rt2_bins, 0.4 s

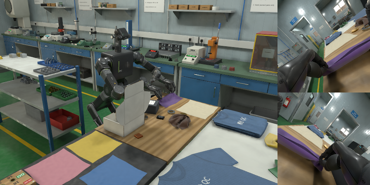R 493 38 874, 49 3 -87, 87 5 49, 0, tips 18 39 124, 23 53 126, 3 46 124, -12 47 122, -27 88 110. L 481 247 874, 49 3 -87, -87 -6 -49, 0, tips 12 -42 123, 22 -47 125, 2 -51 126, -12 -47 122, -28 -49 109. Base. Camera 1576 -1503 1659, -61 70 -36, 75 66 1

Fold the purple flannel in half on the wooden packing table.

0 109 128 116 127 122 128 255 128 128 128 128 128 128 128 128 128 128 128 128 128 128 128 109 127 116 129 122 127 255 128 128 128 128 128 128 128 128 128 128 128 128 128 128 128 128 128 128
